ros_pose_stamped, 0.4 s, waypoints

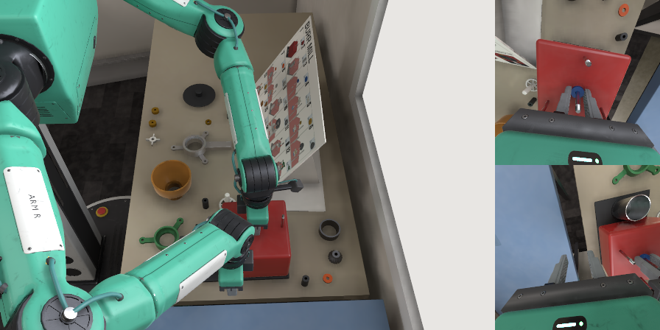R 441 -380 920, 0 -1 -100, 1 100 -1, 39. L 499 -219 878, -1 -1 -100, 0 -100 1, 25. Base. Camera 457 -802 1887, 2 61 -79, 100 -3 0
right_pose: {position: {x: 0.4406, y: -0.3800, z: 0.9195}, orientation: {x: 0.006, y: 1.000, z: -0.003, w: 0.000}}
right_gripper: {position: 0.0393}
left_pose: {position: {x: 0.4993, y: -0.2191, z: 0.8777}, orientation: {x: 1.000, y: 0.001, z: -0.005, w: 0.003}}
left_gripper: {position: 0.0248}
base: {forward: 0.0000, left: 0.0000, turn_left: 0.000}

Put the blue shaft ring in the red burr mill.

right_pose: {position: {x: 0.4406, y: -0.3801, z: 0.9194}, orientation: {x: 0.006, y: 1.000, z: -0.003, w: 0.000}}
left_pose: {position: {x: 0.4994, y: -0.2188, z: 0.8864}, orientation: {x: 1.000, y: 0.001, z: -0.005, w: 0.003}}
left_gripper: {position: 0.0358}
base: {forward: 0.0000, left: 0.0001, turn_left: 0.000}
